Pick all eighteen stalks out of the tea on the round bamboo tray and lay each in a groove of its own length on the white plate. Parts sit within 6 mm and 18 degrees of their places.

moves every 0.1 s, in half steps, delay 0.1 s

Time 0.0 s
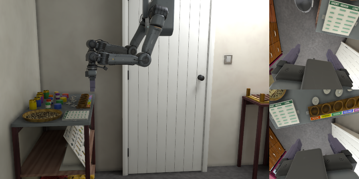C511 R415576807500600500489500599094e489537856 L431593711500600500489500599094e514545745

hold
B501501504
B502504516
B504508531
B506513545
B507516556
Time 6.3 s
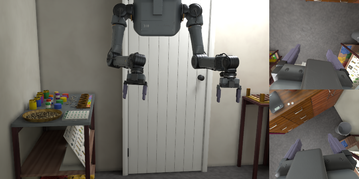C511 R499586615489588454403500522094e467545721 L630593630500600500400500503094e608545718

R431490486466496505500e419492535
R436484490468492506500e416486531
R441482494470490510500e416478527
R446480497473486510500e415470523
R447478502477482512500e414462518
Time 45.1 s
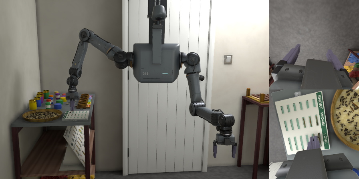C511 R385643759505594466401500486002e410506785 L630674630500600500400500503094e608626718

hold
hold
R500504500500492500500
R501508502500486500510
R500506500500490500508
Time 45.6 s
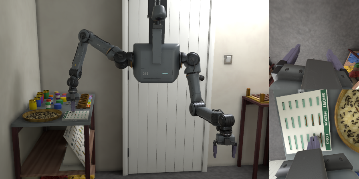C511 R386645759507594466402500481002e409507785 L630674630500600500400500503094e608626718

hold
hold
hold
hold
R496498501
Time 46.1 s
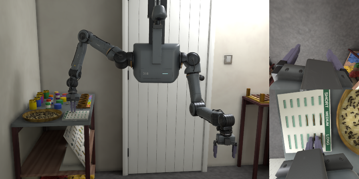C511 R386645759508594466402500478009e409507784 L630674630500600500400500503094e608626718

R489488498500506500500
R472476496500514500500
R444472491500520500500
R420476489502522499500
R398482483500524500500
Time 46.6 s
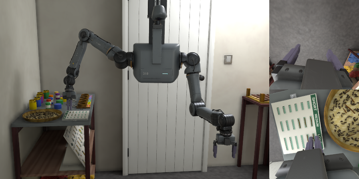C511 R377640758504594466401500489009e410506785 L630674630500600500400500503094e608626718

R384488481500526500500
R380496481501528502500
R377498481501528502500
R377502481500526500500
R380504481500526500500
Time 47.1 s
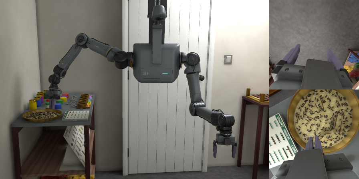C511 R344638752496594466401501515009e404515783 L630674630500600500400500503094e608626718

R395510485501526502500
R412516488501526502500
R436526490501522502500
R458530494500516503500
R479522498
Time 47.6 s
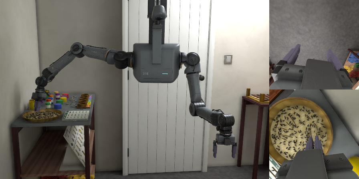C511 R320642748488594468407501536009e396531775 L630674630500600500400500503094e608626718

hold
hold
hold
R500508500500498500500
R501514502500496500500
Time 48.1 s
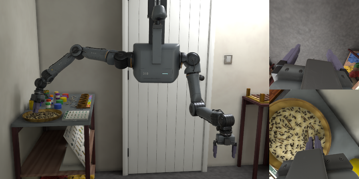C511 R318644748487594468407500538009e395535774 L630674630500600500400500503094e608626718

R503514500
R500510500500498500491
hold
hold
hold
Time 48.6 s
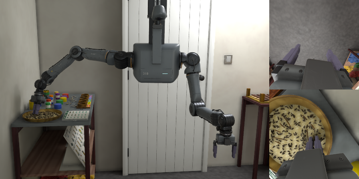C511 R318647748488594468407500536004e395537773 L630674630500600500400500503094e608626718

R503498500
R506486501
R511472502500496500500
R531466505502490499500
R558468507502486499500
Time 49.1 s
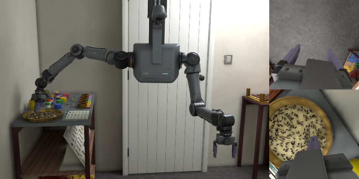C511 R321643749488594468406500534002e395534774 L630674630500600500400500503094e608626718

R587476511500482500500e530428530
R609486514499482498500e534428530
R617494514499482498500
R617498514499480498500
R618500515499480498500
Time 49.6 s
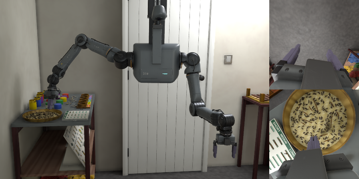C511 R347638752494594467402500518002e403516782 L630674630500600500400500503094e608626718

R617502518499482498500
R616502516499482498500
R613504516500482500500
R600508511500482500500
R585514512500482497500
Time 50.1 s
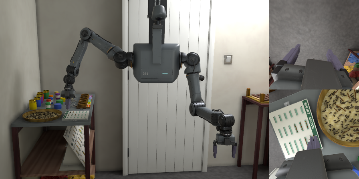C511 R379639757499594466400499501002e412504787 L630674630500600500400500503094e608626718

R563524508499484498500
R541530505500490500500
R521520502500494500500
hold
hold
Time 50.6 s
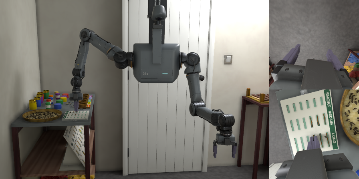C511 R392644759504594466401500490002e411505787 L630674630500600500400500503094e608626718

hold
hold
hold
hold
R498504501500496500500
R500508500500492500510
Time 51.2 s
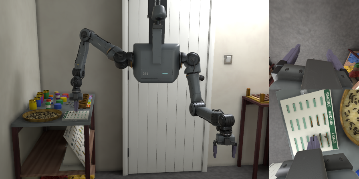C511 R391644759504594466401500490002e411505787 L630674630500600500400500503094e608626718

R500506500500494500507
R500502500
hold
hold
hold
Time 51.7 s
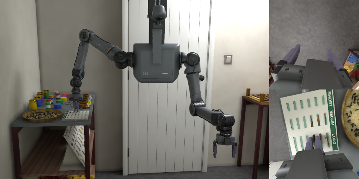C511 R391645759505594466401500486007e410506786 L630674630500600500400500503094e608626718

R499498498500498500500
R490488493500492500500
R477476485500482500500
R454474474500474500500
R433476462500470500500
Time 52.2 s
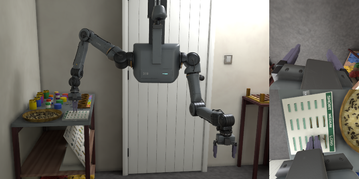C511 R389642757507594466402500479007e411504784 L630674631500600500400500503094e608626718

R415482448500468500500
R401488439500466500500
R395496438500464500500
R396502440500464500500
R409510447500466500500
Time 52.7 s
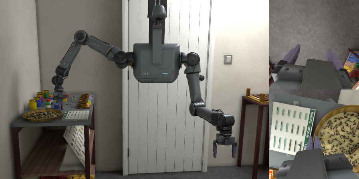C511 R365638743518594470414500449007e402510773 L630674630500600500400500503094e608626718

R425516456501468502500
R446524470501472502500
R463530480498480501500
R481522491498490501500
hold
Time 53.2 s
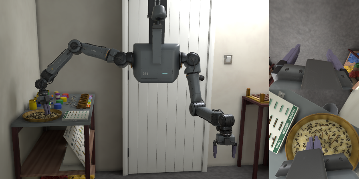C511 R347643732526594476431500428007e394527760 L630674630500600500400500503094e608626718

hold
hold
R498506501
R498514501
R501514502
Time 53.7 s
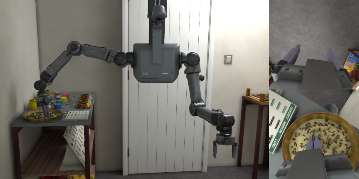C511 R346645732525594476432500427007e394528759 L630674630500600500400500503094e608626718

R503510500500500500493
R500504500
hold
hold
R500498500
